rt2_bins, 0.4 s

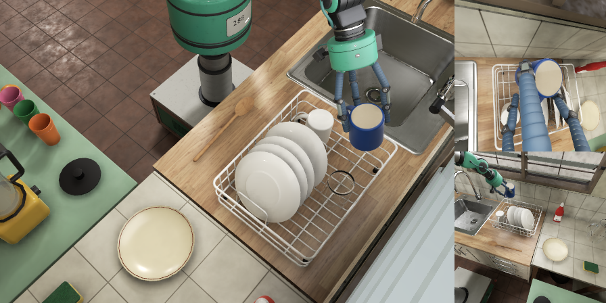R 823 -327 282, 54 -21 -82, 53 -67 52, 88. Camera 965 -937 1075, -36 36 -86, 75 66 -3

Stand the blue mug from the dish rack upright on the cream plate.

0 105 82 147 164 110 86 134
